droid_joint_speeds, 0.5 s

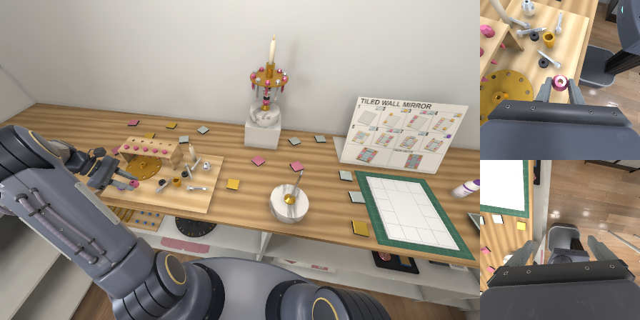R joints -3 -32 -27 87 -35 110 41, 117 -482 1193, 0 0 -100, -98 -21 0, 110. L joints 41 28 -18 81 24 86 -143, 357 471 942, 12 -63 -77, -98 -19 0, 32. Torso joints 493. Base. Head 8 49. Camera 48 12 1503, 65 9 -75, 14 -99 0

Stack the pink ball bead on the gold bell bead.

[0.00, 0.00, 0.00, 0.00, 0.00, 0.00, 0.00, 0.00, -0.50, -0.42, 0.21, 0.59, -0.16, -0.23, 0.36, 0.75, 0.000, 0.000, 0.000, 0.000, 0.00, 0.00]
